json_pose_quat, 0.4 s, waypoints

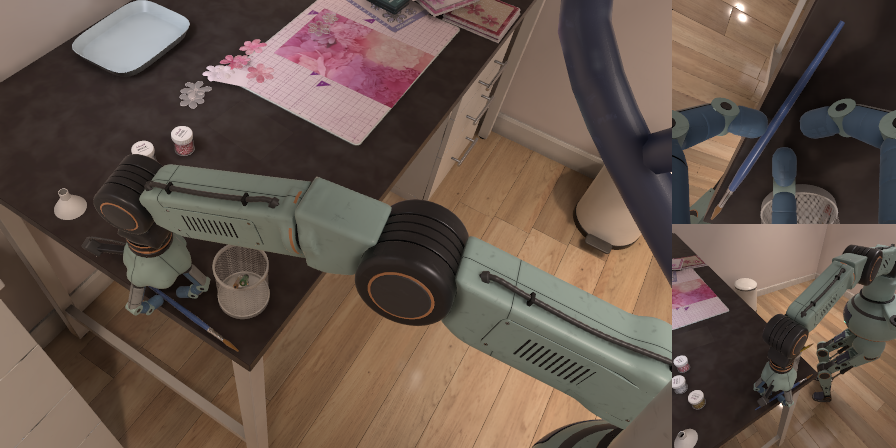R 374 586 872, 1 0 -100, 67 -74 1, 26, tips 0 -21 133, 18 11 133, -18 11 133. Camera -98 486 1685, 56 -19 -81, -22 -97 8
{"arm": {"position": [0.374, 0.586, 0.872], "rotation": [0.003, 0.933, 0.359, 0.003], "gripper": 0.026, "thumb": [0.000, -0.021, 0.133], "index": [0.018, 0.011, 0.133], "middle": [-0.018, 0.011, 0.133]}}

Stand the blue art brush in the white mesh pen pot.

{"arm": {"position": [0.373, 0.584, 0.855], "rotation": [0.004, 0.932, 0.362, 0.004], "gripper": 0.027, "thumb": [0.000, -0.020, 0.133], "middle": [-0.019, 0.011, 0.132]}}
